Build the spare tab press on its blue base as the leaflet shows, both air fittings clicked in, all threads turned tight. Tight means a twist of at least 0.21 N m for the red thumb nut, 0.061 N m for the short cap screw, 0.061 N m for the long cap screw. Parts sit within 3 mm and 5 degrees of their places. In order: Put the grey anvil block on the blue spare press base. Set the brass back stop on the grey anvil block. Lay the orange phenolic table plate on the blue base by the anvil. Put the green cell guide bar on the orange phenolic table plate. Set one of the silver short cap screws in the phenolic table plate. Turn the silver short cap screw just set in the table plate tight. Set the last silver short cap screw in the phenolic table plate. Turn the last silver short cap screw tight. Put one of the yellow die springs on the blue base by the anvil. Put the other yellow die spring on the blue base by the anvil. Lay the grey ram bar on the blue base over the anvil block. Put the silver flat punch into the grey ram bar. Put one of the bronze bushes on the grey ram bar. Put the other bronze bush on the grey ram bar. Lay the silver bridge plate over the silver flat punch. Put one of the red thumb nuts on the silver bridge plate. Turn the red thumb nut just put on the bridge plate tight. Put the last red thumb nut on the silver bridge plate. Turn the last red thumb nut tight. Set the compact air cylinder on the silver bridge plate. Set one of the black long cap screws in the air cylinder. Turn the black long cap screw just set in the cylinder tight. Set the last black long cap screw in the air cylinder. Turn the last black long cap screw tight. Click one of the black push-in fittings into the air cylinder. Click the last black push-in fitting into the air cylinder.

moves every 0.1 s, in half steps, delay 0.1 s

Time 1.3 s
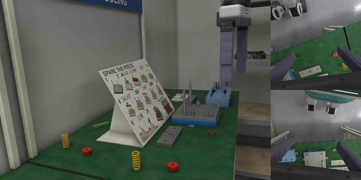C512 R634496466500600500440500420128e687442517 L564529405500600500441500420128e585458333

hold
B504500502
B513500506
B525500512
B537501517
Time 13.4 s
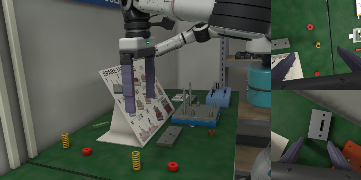C512 R502588574479598502510500600071e585498558 L501543404500600500459500409128e539490340

R500480500
R500466500
R500460500
R500464500
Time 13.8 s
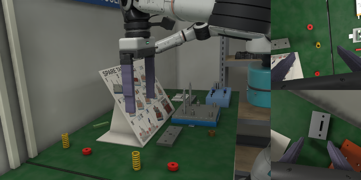C512 R502582574479598502510500600071e586495559 L501543404500600500459500409128e539490340

R502476500
R500486500
hold
hold
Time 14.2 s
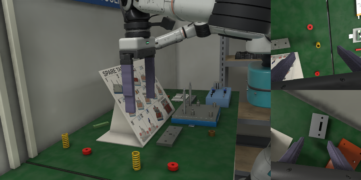C512 R502578574479598502510500600071e587492560 L501543404500600500459500409128e539490340

R500502500
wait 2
R490504501500502500500
R478508505
R468512506500502498500
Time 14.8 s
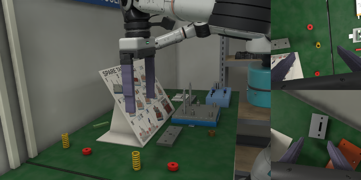C512 R501578574479598502510500599071e586492559 L501543404500600500459500409128e539490340

R463512507
R468512504500502500500
R484508500e461548426
Re484522464
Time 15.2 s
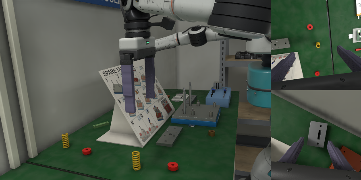C512 R494581575480598502511501599071e576503544 L501543404500600500459500409128e539490340

R498500504
hold
hold
hold
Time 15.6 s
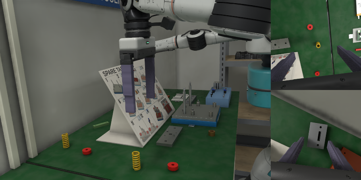C512 R493581575480598502512500599071e574506540 L501543404500600500459500409128e539491341

Re497502494
R502500504500502500500e496510484 B499500501
Re500502500 L500500498 B499500503
R500498502 L501500494 B500500504
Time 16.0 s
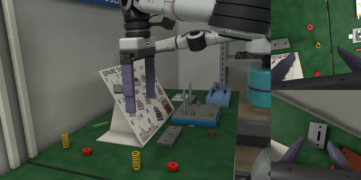C512 R494581575480598502512500599071e573507538 L502543404500600500459500409128e539491340

B501500503
R500502502
R503500506e505494511 L500500502
R505500505e498504498 L500500504
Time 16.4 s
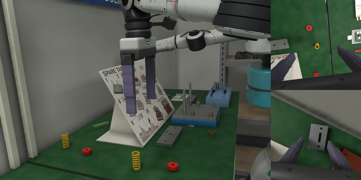C512 R493581575480598502512500599071e573507539 L502543402500600500460500408128e540491339

Re493508489
R502502500 L498500502
hold
hold
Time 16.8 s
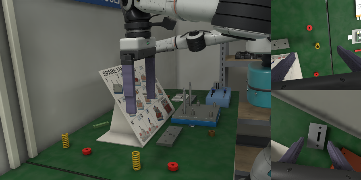C512 R493581576480598502512500599071e572508538 L502543403500600500460500408128e540490340

hold
hold
R500500500
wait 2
R500496504e520472546
R509492505e547452589
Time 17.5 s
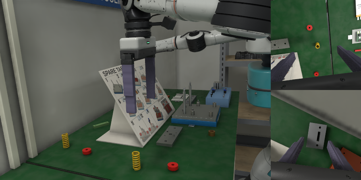C512 R493581576480598502512500599071e572508537 L502543403500600500460500408128e540490340

R525488505
R527480503
R527484503
R518490502
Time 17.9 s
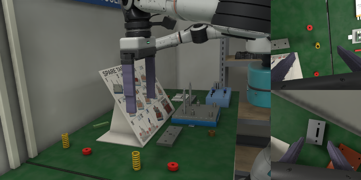C512 R497579576480598503512500599071e582498555 L502543403500600500460500408128e540490340

R510496501
hold
R502500500
hold
